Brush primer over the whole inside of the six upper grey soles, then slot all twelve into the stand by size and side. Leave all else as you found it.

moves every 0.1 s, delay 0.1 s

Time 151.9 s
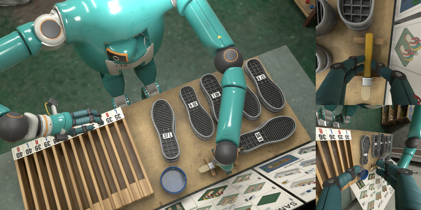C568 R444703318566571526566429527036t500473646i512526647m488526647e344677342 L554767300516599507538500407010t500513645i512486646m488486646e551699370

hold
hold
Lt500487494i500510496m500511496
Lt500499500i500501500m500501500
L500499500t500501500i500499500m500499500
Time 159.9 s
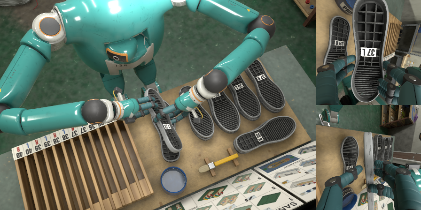C568 R486727339564571530566430527023t500479645i512520646m488520646e375693319 L499731331435571473435430472062t500541645i512463646m488461647e584703404

Rt500504500i500496500m500496500
Rt500504500i500496500m500496500
Rt500504500i500496500m500496500
Rt500504500i500496500m500499500
Rt500501500i500501500
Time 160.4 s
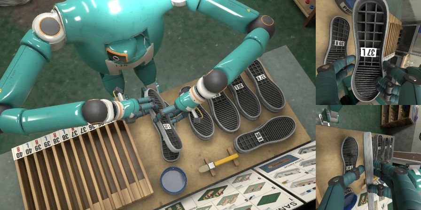C568 R486727339564571530566430527015t500484646i512516646m488516647e375693319 L499731331435571473435430472062t500541645i512463646m488461647e584703404

Rt500509496i500494497m500493497
Rt500517491i500487494m500486494
Rt500523488i500481492m500481492
Rt500521489i500483493 Lt500481497i500515498m500516497
Rt500520490 Lt500494500i500505500m500505500
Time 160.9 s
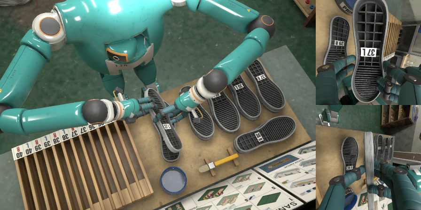C568 R486727339563571530566430527009t500487644i512513645m488514645e375693319 L499731331435571473435430472061t500541645i512463646m488462646e584703403

L501500501t500501500i500499500m500499500
L501499501t500502500i500497500m500497500
R499499500500500500500m500485494 L503497501t500502500i500496500m500496500
R496500498500500501500 L513492506500500498500t500502500i500496500m500496500
R489502494499500504500 L524490512502500494500t500506500i500490500m500492500
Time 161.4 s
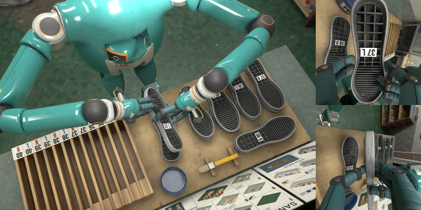C568 R486727339563571530566430527006t500489643i512511645m488512645e375693319 L500731331435571473435430472069t500545645i512460646m488459646e584703404

R471505484496500511500i500488496 L533505521507501484500t500505500i500491500m500494500
R454508474493500518500e481479509 L537525527511501474500t500503500i500494500
R444510468491500521500e479477511 L540538530513501468500i500499500
R441511468491499523500i500486494e483481510 L540541530514501466500t500499500
R441512467491499524500e487486508 L535539527512501470500
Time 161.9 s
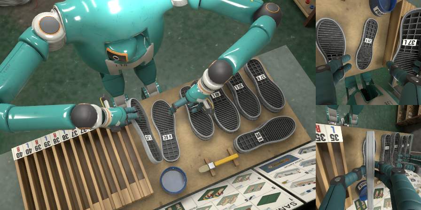C568 R464731327541589522582454534005t500489643i512511645m488511645e366684324 L521741345470594488413467464081t500550645i512451646m488452647e587692408

R442511466490499523500e488487508 L528530521509501476500
R443512468490500523500 L518519514506500485500
R446511470491500522500 L508508506503500493500
R459508477493500517500 L502502502501500497500
R474506485495500511500
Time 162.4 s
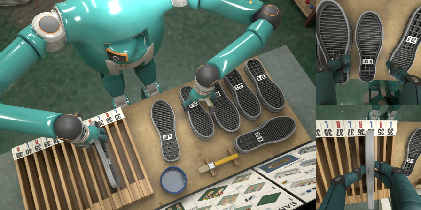C568 R433738310502600507592496538005t500489643i512511645m488511645e361680327 L532752353500600500407500462081t500550645i512451646m488452647e585692405

R488503493
R496501498499500502500
hold
hold
R500502500499499501500 L499505499
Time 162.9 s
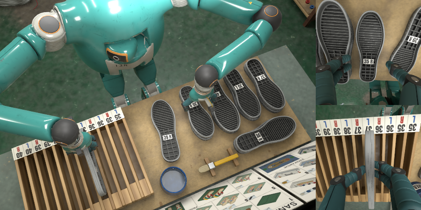C568 R428739307495600503592503538005t500489643i512511645m488511645e361680327 L532752353500600500407500462081t500550645i512451646m488452647e585692405

R498505499498499501500 L499510499
R498513499498500501500 L500518499
R498520500498500501500 L500523499500501500500
R499525500 L499525500
R500525500 L500522500
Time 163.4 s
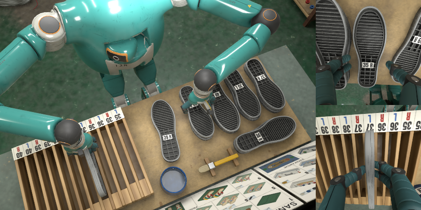C568 R428746307493600501592506539005t500489643i512511645m488511645e361683327 L532761353500600500407500463081t500550645i512451646m488452647e585698404

R500520500 L500515500
R500512500 L500508500
R500505500
L500501500
hold
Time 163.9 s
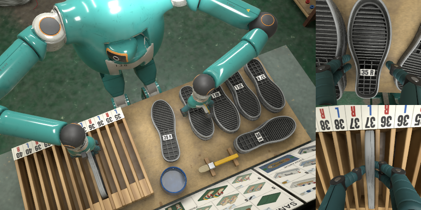C568 R427753307493600501592506539005t500489643i512511645m488511645e361686327 L532766353500600500407500463081t500550645i512451646m488452647e585700404

hold
Rt500514494i500490496m500490496 Lt500496500i500505500m500504500
R500498500t500505498i500496499m500496499 L500501500t500488500i500512500m500512500
Rt500499500i500501500m500501500 Li500512500m500512500
Rt500498500i500502500m500502500 Lt500491500i500512500m500512500
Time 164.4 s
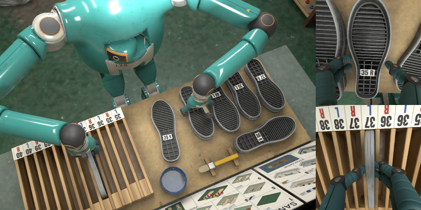C568 R427753307493600501592506539006t500488644i512511645m488512645e361686327 L532767352500600500407500463073t500546645i512456646m488456647e585700404

R500499500t500498500i500503500m500503500 Lt500501500i500501500m500501500
R500496500t500497500i500504500m500504500 Lt500490499i500507499m500506499
R500485500t500489500i500511501m500512500 Lt500479497i500513498m500512498
R500474500t500489501i500511501m500513500e500486502 L500499500t500472494i500520497m500518497
R502467500500500499500t500491501m500511500 L500495501m500518497
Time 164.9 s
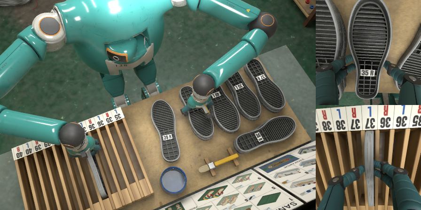C568 R428750306493600500592506539018t500482645i512517645m488518646e361685327 L531767352500600500407500463064t500542645i512459646m488462646e585700404

R506465501501500497500m500504501 L500489500t500473494i500523496m500521496
R519467502503500492500 L497478498499500502500m500521496
R534470503506501485500t500499500i500501500 L491468494498500506500
R547474505508501480500t500499500m500499500 L481463487495500513500
R555476506509501476500m500499500 L471463480492500520500
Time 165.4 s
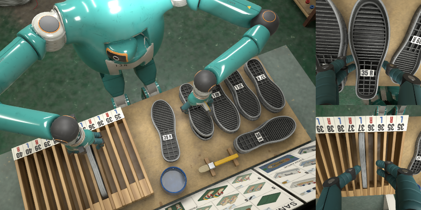C568 R436733307505600505592493538035t500474645i512525646m488527647e362679327 L530758352496600499407496463059t500539645i512461646m488464646e585696405

R559476506510501475500e513506492 L463464476491500525500e501499502
R559476506510501474500e515508491 L458465473489500528500
R558477506509501474500e515512491 L458465472488499529500
R556481506509501476500 L460468474490499527500
R550490507507501481500 L469474479492500521500
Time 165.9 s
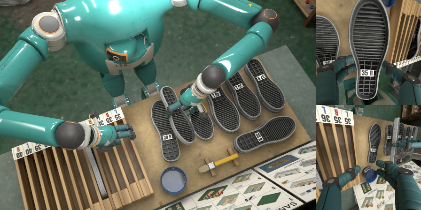C568 R471718312552582522576443531036t500473645i512526646m488526647e372685321 L507737337449584480423445469058t500539645i512461646m488464646e585699404

R542502508505501486500 L479484486494500515500
R529509507502501492500 L489492493496500508500
R516511506
R506508503
R502503501
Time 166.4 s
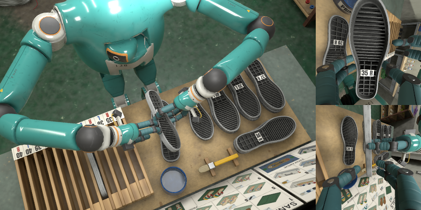C568 R488719315566571526566429526036t500473645i512526646m488526647e379691318 L499730331435571474434430474058t500538645i512461646m488464646e584703403

hold
hold
R500501500t500503500i500497500m500497500
R501502501t500506499i500496500m500495499 L500499500
R504505503501500500500t500503500i500498500m500497500
